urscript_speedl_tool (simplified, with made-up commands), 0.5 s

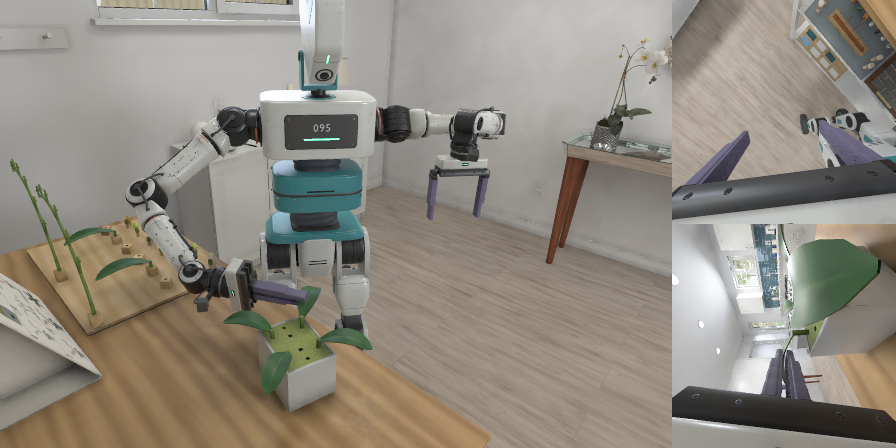R -66 566 797, 97 4 -23, 0 98 20, 6. L 343 495 1119, 0 100 0, -99 0 -16, 128. Base. Camera 713, 1 43 90, 100 -2 0

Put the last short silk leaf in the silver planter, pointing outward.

right: speedl(in_tool([0.003, 0.015, 0.001, 0.00, 0.00, 0.00]), a=5)
right: rq_move(220)
left: speedl(in_tool([0.000, 0.000, 0.000, 0.00, 0.00, 0.00]), a=5)
left: rq_move(0)
set_base([0.000, 0.000, 0.000])
